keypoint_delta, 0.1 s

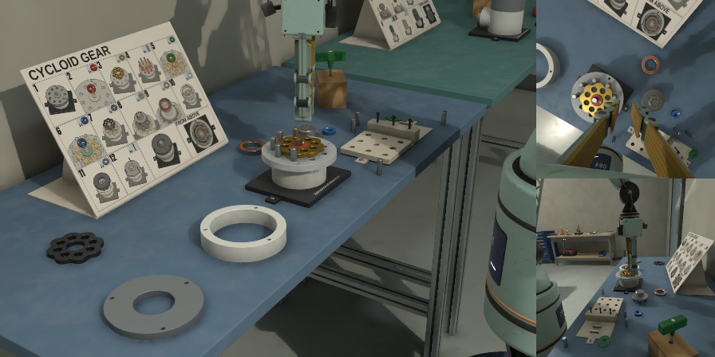R 66 519 1402, -1 100 0, 17 0 99, 30. Base. Camera 653, -1 44 90, 100 2 0

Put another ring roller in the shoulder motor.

R532511549500500501504499500 B500500500
